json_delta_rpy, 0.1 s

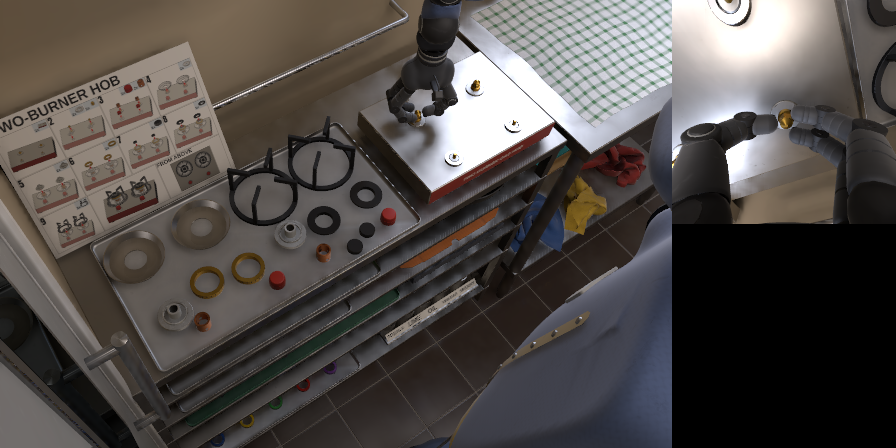R 681 -428 80, 0 0 -100, 63 78 0, 14, tips 0 -19 158, 15 17 160, -15 17 160. Base. Camera 143 457 1229, 34 -40 -85, -71 -70 4

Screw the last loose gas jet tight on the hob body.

{"arm": {"position": {"x": 0.6, "y": -0.5, "z": -1.2}, "rotation": {"roll": 0.3, "pitch": 0.1, "yaw": 10.4}, "index": {"index_x": 0.0, "index_y": -0.1, "index_z": 1.5}, "middle": {"middle_x": 0.0, "middle_y": 0.8, "middle_z": 1.7}}}
